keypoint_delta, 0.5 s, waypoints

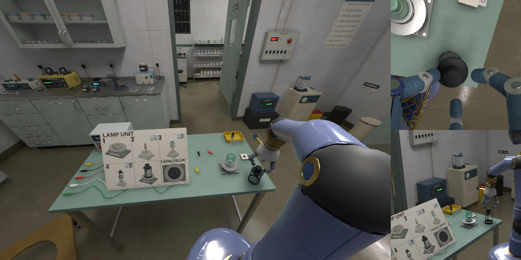R 321 512 416, 7 98 17, 98 -4 -19, 47, tips 0 -32 146, 27 16 147, -27 16 147. Camera 1467, 0 59 81, 100 0 0

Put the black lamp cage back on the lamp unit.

R510529521491502453472508465t500505500i495497500m503497500
